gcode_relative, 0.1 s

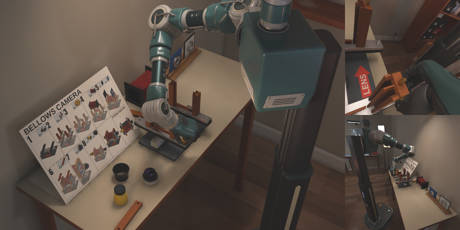R 248 -164 104, 0 -14 -99, -100 -3 1, 20, tips 10 29 124, 24 65 125, 6 63 125, -10 43 56, -22 41 51. Base. Camera 455 1009 1293, -10 -74 -67, -99 14 0

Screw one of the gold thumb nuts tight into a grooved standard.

G91 G1 X0.0 Y0.0 Z0.0 A0.0 B0.0 C1.1 S5.7
